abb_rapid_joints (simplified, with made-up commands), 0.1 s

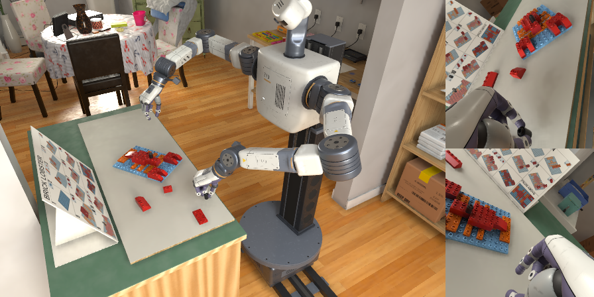R joints 75 90 -80 119 73 -52 25, 480 -396 127, 0 0 -100, 99 17 0, 13, tips 15 27 124, 15 67 125, 6 44 74, -10 40 66, -21 39 59. L joints 96 47 -114 113 68 -36 27, 508 102 56, 0 0 -100, -64 77 0, 1, tips 15 -36 124, 15 -61 125, 7 -43 68, -10 -40 60, -21 -40 54. Torso joints 664. Base. Camera 946 871 888, -45 -68 -58, -83 56 -1
T_ROB_R: MoveAbsJ [75.4,90.0,-79.7,118.8,73.1,-51.5,25.0], v10, fine, tool0;
T_ROB_R: g_MoveTo 13.5;
T_ROB_R: Set_thumb [15.4,26.9,124.1];
T_ROB_R: Set_index [15.1,66.8,125.1];
T_ROB_R: Set_middle [6.1,43.8,74.3];
T_ROB_R: Set_ring [-9.8,40.3,65.8];
T_ROB_R: Set_little [-21.1,39.5,59.2];
T_ROB_L: MoveAbsJ [95.7,46.6,-114.0,113.5,68.4,-35.7,27.4], v10, fine, tool0;
T_ROB_L: g_MoveTo 1.4;
T_ROB_L: Set_thumb [15.0,-35.8,124.2];
T_ROB_L: Set_index [15.5,-61.1,125.0];
T_ROB_L: Set_middle [6.6,-43.5,68.4];
T_ROB_L: Set_ring [-9.8,-40.1,60.3];
T_ROB_L: Set_little [-20.9,-39.7,54.3];
Set_torso [664.0];
Set_base [0.0,0.0,0.0];

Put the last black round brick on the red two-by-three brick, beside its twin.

T_ROB_R: MoveAbsJ [75.4,89.9,-79.7,118.8,73.1,-51.6,25.0], v10, fine, tool0;
T_ROB_R: g_MoveTo 13.7;
T_ROB_R: Set_thumb [15.3,27.0,124.1];
T_ROB_R: Set_index [15.0,66.4,125.1];
T_ROB_R: Set_middle [6.0,44.1,74.0];
T_ROB_R: Set_little [-20.8,39.5,59.4];
T_ROB_L: MoveAbsJ [96.2,46.7,-113.8,113.6,69.4,-36.2,27.0], v60, fine, tool0;
T_ROB_L: g_MoveTo 0.0;
T_ROB_L: Set_thumb [16.1,-49.5,119.0];
T_ROB_L: Set_index [17.6,-48.1,120.5];
T_ROB_L: Set_middle [6.6,-43.5,66.2];
T_ROB_L: Set_ring [-9.9,-41.1,57.9];
T_ROB_L: Set_little [-20.8,-39.7,52.8];
Set_base [0.0,-0.1,0.0];
